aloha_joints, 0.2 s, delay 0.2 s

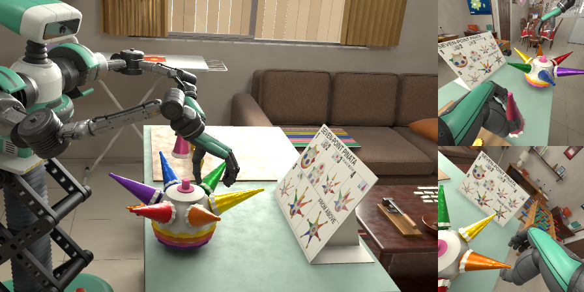R joints 94 32 -55 49 74 -76 -15, 703 -260 272, 0 0 -100, 89 46 0, 50, tips 15 14 125, 21 79 126, 4 80 125, -13 80 122, -28 82 109. L joints 81 77 -74 113 111 -48 18, 477 182 198, -21 -54 -82, -94 35 0, 26, tips 15 -22 124, 21 -62 125, 4 -65 125, -13 -58 122, -28 -90 109. Torso joints 239. Base. Camera 977 -1318 801, -22 90 -37, 96 27 7
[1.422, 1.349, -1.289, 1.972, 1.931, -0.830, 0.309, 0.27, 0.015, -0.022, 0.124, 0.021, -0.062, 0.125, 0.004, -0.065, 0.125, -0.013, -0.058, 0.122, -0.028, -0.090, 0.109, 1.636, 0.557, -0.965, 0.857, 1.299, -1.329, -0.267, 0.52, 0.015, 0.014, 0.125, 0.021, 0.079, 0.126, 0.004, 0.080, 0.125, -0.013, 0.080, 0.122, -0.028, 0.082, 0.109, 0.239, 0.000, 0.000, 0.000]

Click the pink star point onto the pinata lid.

[1.550, 0.987, -1.297, 1.787, 1.806, -0.916, 0.487, 0.12, 0.016, -0.041, 0.119, 0.020, -0.051, 0.121, 0.004, -0.058, 0.122, -0.013, -0.058, 0.122, -0.028, -0.088, 0.109, 1.638, 0.558, -0.964, 0.858, 1.300, -1.331, -0.266, 0.52, 0.015, 0.014, 0.125, 0.021, 0.079, 0.125, 0.004, 0.080, 0.125, -0.013, 0.080, 0.122, -0.028, 0.082, 0.109, 0.239, 0.000, 0.000, 0.000]
